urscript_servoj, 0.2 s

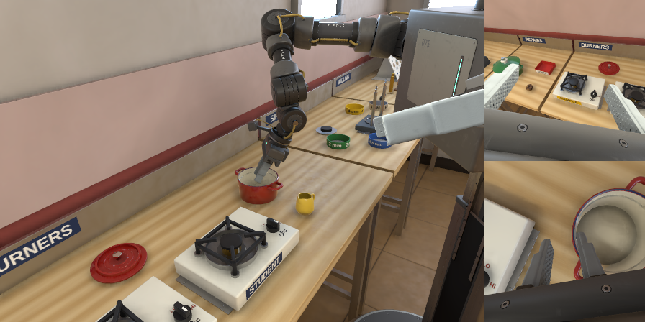R joints 98 17 -125 118 -63 -35 9, 516 -165 972, 46 -3 -89, -1 -100 3, 31. L joints 64 117 -42 143 -30 -6 -80, 413 446 1357, 93 -20 -31, -30 -89 -34, 110. Torso joints 841. Camera 536 711 1464, 3 -89 -45, -100 -1 -6
servoj([1.7143, 0.2942, -2.1856, 2.0641, -1.0974, -0.6074, 0.1529]) # right
rq_move(184) # right
servoj([1.1217, 2.0481, -0.7315, 2.4909, -0.5185, -0.1086, -1.4030]) # left
rq_move(0) # left
set_torso([0.841])

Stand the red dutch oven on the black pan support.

servoj([1.6837, 0.3321, -2.2151, 2.0621, -1.0415, -0.6835, 0.0552]) # right
servoj([1.1237, 2.0486, -0.7358, 2.4881, -0.5173, -0.1068, -1.4059]) # left
